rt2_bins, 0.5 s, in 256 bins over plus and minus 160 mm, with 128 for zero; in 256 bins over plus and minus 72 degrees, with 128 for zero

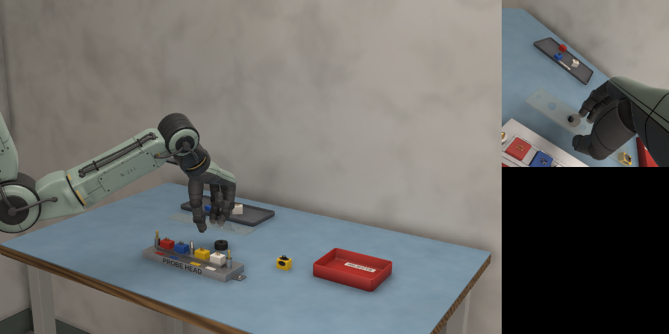R 437 -372 83, 1 -1 -100, 95 -31 1, 34, tips 19 29 148, 30 82 150, 8 81 149, -14 49 71. Camera -851 -826 592, 93 26 -27, 27 -96 0

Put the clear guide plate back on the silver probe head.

0 83 143 125 128 128 128 213 128 128 128 128 128 128 128 128 128 128 129 125
